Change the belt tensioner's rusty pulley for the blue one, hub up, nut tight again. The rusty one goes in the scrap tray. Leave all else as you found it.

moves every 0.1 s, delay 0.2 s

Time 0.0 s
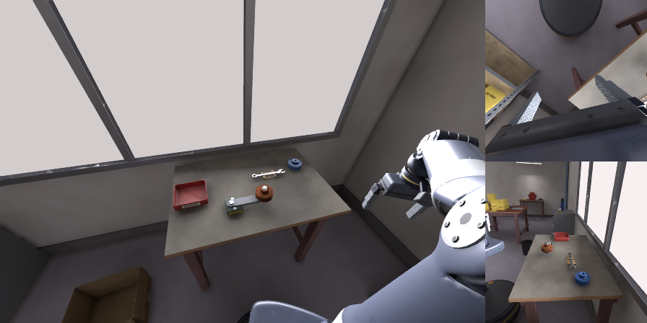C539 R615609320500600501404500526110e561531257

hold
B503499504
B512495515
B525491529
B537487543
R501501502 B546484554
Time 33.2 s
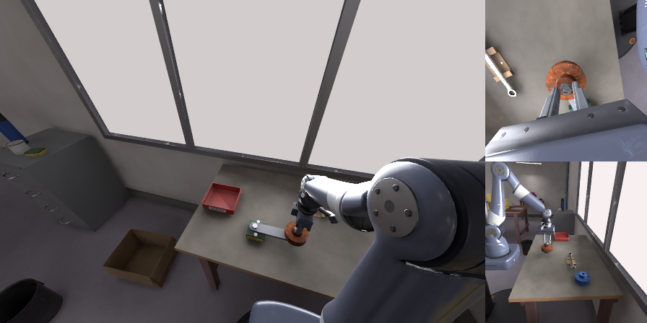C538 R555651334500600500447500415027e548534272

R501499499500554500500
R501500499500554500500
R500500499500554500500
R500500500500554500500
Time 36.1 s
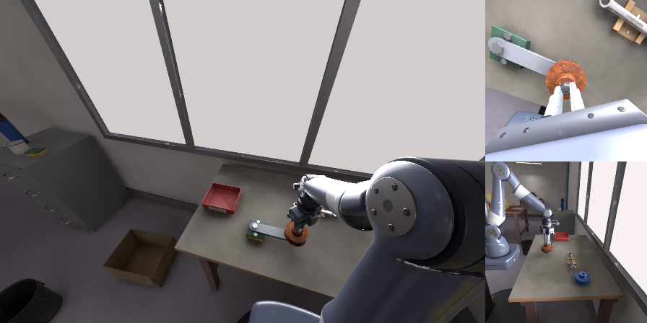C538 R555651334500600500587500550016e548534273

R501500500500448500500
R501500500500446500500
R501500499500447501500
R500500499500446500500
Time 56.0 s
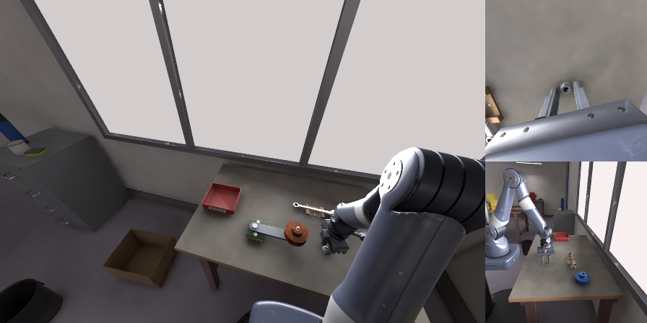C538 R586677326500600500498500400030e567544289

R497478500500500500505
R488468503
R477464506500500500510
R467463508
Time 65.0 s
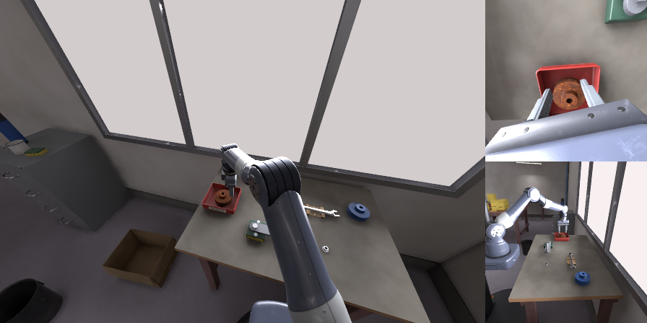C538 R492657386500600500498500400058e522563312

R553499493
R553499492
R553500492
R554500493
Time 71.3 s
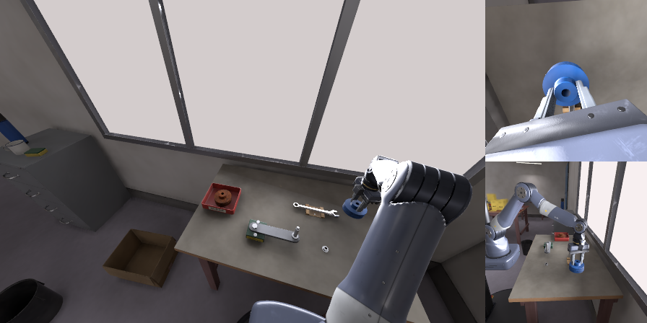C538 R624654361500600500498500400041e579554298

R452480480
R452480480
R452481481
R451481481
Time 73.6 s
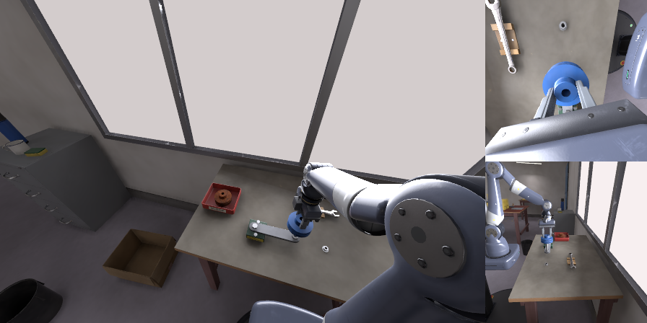C538 R554639334500600500499500400041e547532264

hold
hold
R501498499
R501500499
R501501499
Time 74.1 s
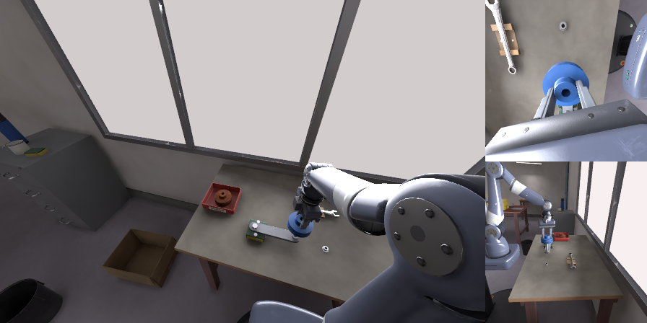C538 R554639334500600500499500400041e547532265

R500501499
R500502499
R500502499
R500502499
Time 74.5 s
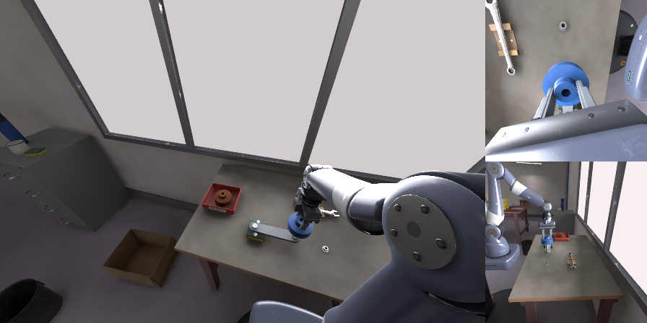C538 R554641334500600500499500400041e547532266

R500502499
R501501499
R501501499
R500501500
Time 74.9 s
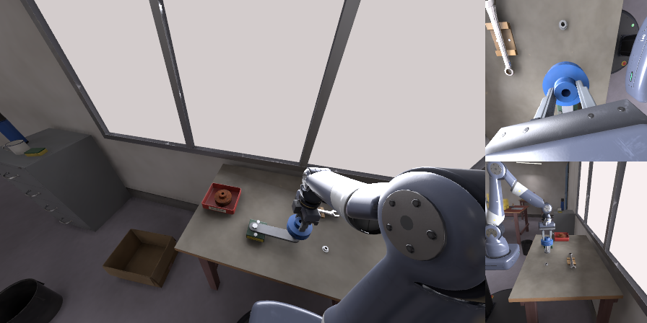C538 R554644334500600500499500400041e548533268

R500502499
R500502499
R501502499
R501501499
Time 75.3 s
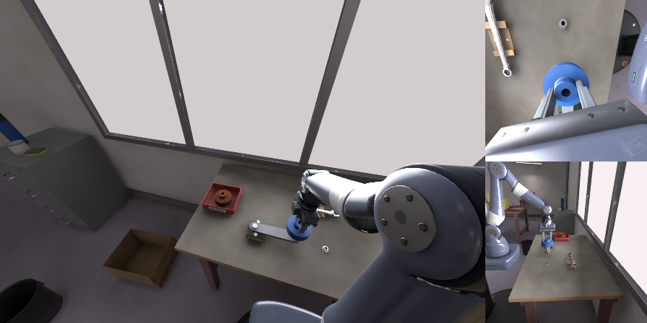C538 R554646334500600500499500400041e548533269

R500501499
R500501499
R500502499
R501502499
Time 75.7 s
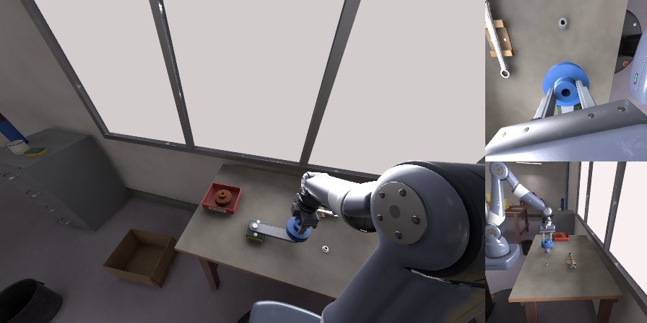C538 R554649334500600500499500400041e548534271

R501501499
R500501499
R500501499
R501502499
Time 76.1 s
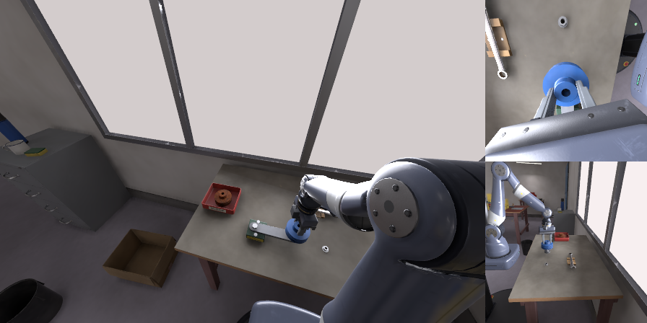C538 R554651334500600500499500400041e548534273

R501502499
R501502499
R501501499
R501501499
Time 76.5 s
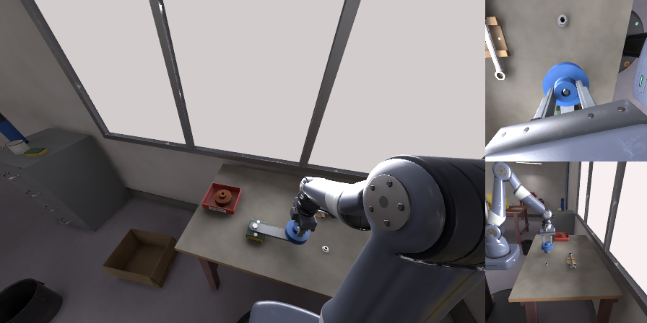C538 R554654334500600500499500400041e548535275

R501502499
R501502499
R501501499
R501499499
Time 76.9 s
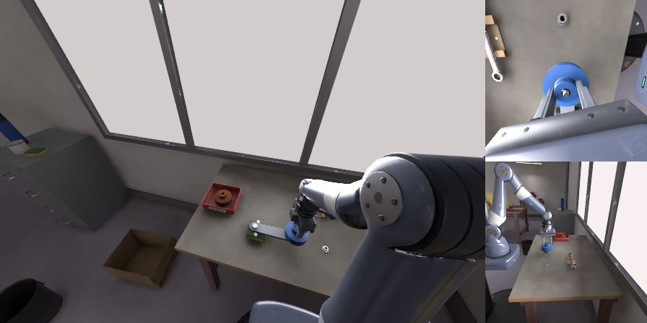C538 R554656334500600500499500400041e549535277

hold
hold
R501496499
hold
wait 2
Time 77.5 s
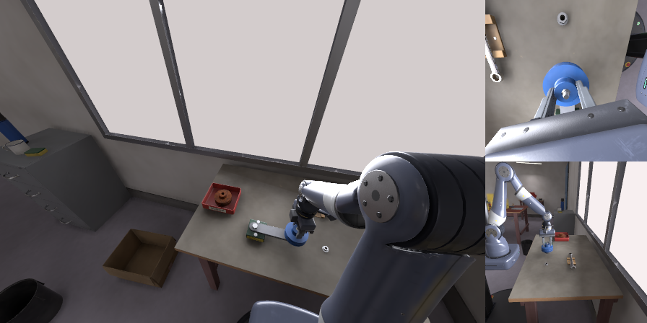C538 R554657334500600500499500400041e549535277

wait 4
R500499499500500500515
hold
hold
R501500499
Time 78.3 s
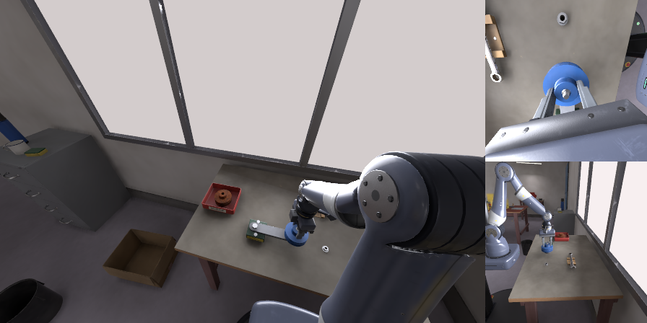C538 R554657334500600500499500400052e548535277

hold
hold
R500499499
R500493499
R500484499
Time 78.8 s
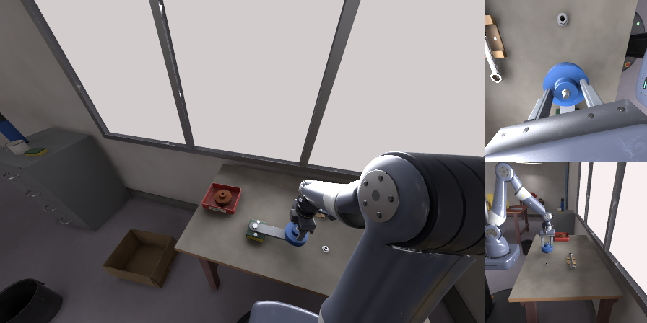C538 R554657334500600500499500400056e549535277

R504476499
R509474497500500500494
R519489495
R528508492500501500492
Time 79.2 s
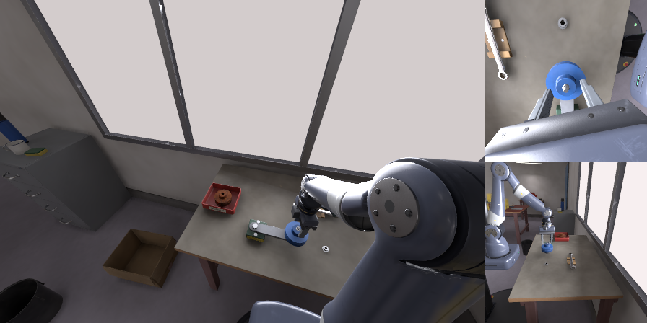C538 R556648333500600500499500400054e548533270

R532521491
R533525491500500500494
R533528491
R533529490500500500496
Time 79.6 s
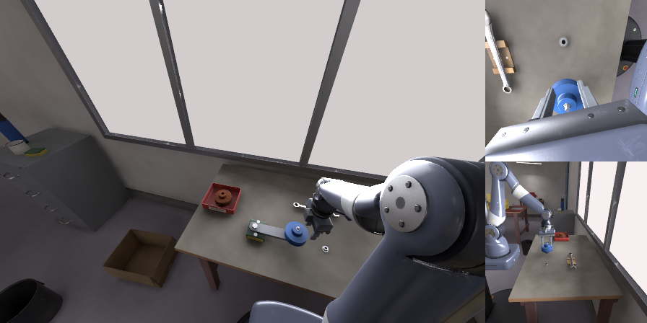C538 R569655330500600500498500400040e553535274

R531526491
R527522493
R520516495
R513510496
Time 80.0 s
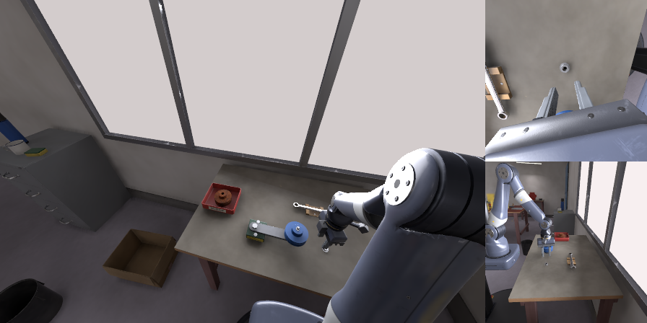C538 R582666327499600500498500400036e562539282

R506504498
hold
hold
hold
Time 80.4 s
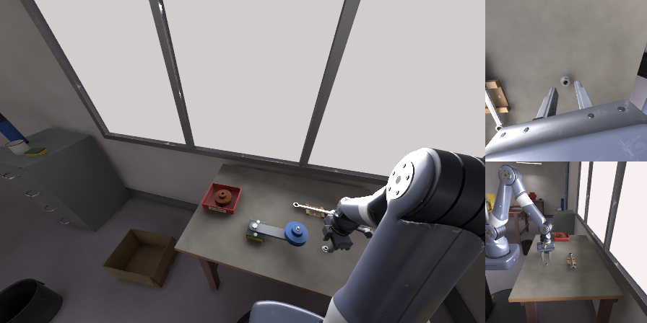C538 R586669326500600500498500400036e564540284

R500500499
R500505499
R500513499
R500517500
R500516500
R500510500
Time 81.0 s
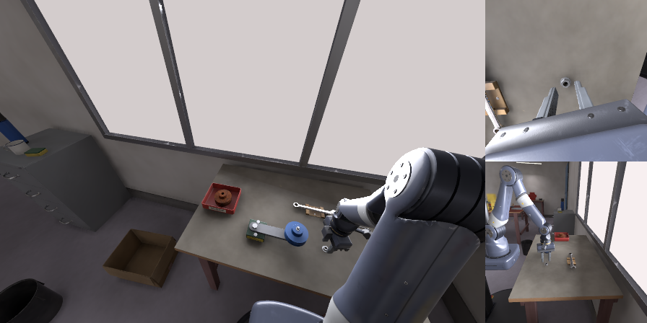C538 R586673326500600500498500400036e566542287

R500504499
hold
hold
R500500499500500500465
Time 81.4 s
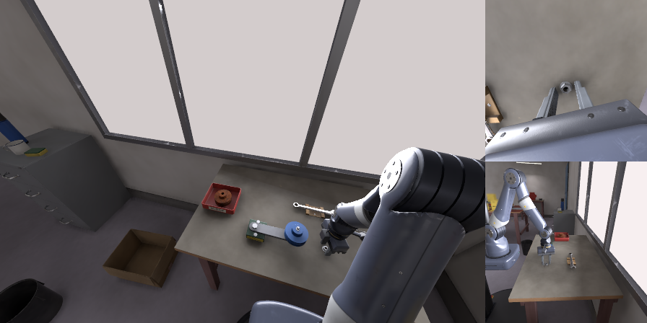C538 R586677326500600500498500400036e567544289

hold
hold
R500499500
hold
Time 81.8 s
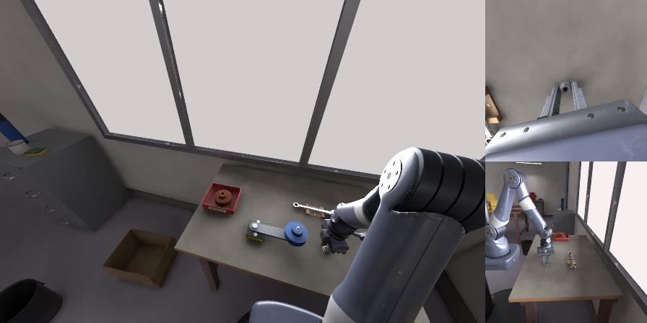C538 R586677326500600500498500400017e567544289

hold
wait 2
R500490500
R498479500500498500500
R491472501501492500500
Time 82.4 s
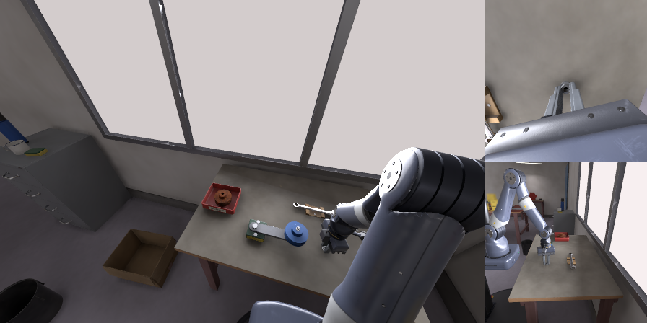C538 R586675326500600500498500400016e567543288

R484470503500487500500
R480472505500483500500
R480476505500482500500
R480478505500482500500
